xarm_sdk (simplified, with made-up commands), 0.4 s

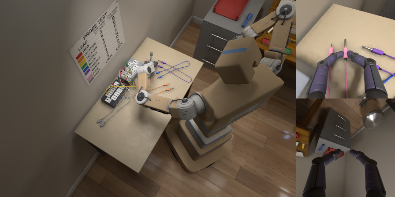R 384 -373 157, 53 -27 -80, 45 89 0, 21, tips 0 -19 146, 0 18 146. L 594 187 23, 59 -38 -71, -53 -85 0, 5, tips 0 11 145, 0 -11 145. Base. Camera -260 643 1389, 39 -19 -90, -47 -88 -2
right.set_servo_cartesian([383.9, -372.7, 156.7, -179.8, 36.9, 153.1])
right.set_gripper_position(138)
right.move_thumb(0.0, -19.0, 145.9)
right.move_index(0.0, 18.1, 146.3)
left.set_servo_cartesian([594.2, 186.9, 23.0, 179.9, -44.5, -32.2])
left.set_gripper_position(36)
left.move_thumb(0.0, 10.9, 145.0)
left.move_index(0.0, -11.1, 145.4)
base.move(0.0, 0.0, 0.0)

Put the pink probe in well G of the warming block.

right.set_servo_cartesian([383.8, -372.8, 156.7, -179.9, 36.9, 153.1])
right.set_gripper_position(137)
right.move_thumb(0.0, -19.7, 146.3)
right.move_index(0.0, 18.5, 146.0)
left.set_servo_cartesian([559.4, 199.7, 97.1, 198.4, -35.3, -59.6])
left.set_gripper_position(0)
left.move_thumb(0.0, -8.1, 135.0)
left.move_index(0.0, 17.4, 128.9)
